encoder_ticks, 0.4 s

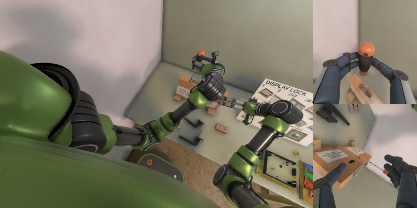R joints 12 13 111 32 -104 -104, 548 -138 232, 6 91 -41, -47 39 79, 90, tips 0 -54 145, 12 53 147, -12 53 146. L joints -35 17 117 -38 -66 128, 633 66 375, 71 63 -30, 66 -75 -1, 25, tips 0 22 144, 12 -20 146, -12 -21 146. Torso joints 637. Base. Camera 92 28 825, 43 22 -88, 46 -89 0
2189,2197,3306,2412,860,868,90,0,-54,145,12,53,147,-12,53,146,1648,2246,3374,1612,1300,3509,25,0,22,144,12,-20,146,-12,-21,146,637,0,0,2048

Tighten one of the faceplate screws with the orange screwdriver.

2190,2196,3307,2412,860,868,89,0,-55,145,12,53,147,-12,52,146,1625,2280,3322,1512,1267,3583,11,0,-8,131,12,3,136,-12,3,136,637,0,0,2048
